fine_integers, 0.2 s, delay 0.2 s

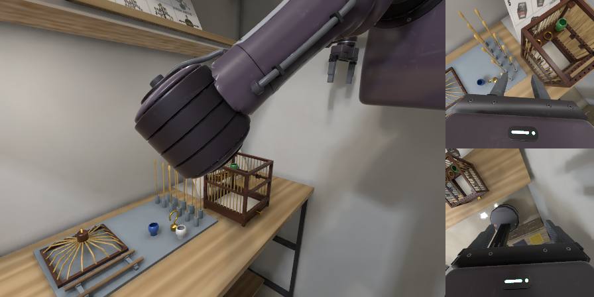R 438 -312 528, 0 0 -100, 0 -100 0, 110. L 483 229 239, 53 -14 -84, -33 -94 -5, 50. Base. Camera -111 544 487, 83 -50 -27, -51 -86 4
43841,-31240,52820,-31390,6,25,11000,48345,22902,23882,29218,-5260,8826,5024,0,0,0

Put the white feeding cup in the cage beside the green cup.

43858,-31219,52833,-31396,7,22,11000,47433,31678,20823,28033,-8858,8462,5024,0,10,0
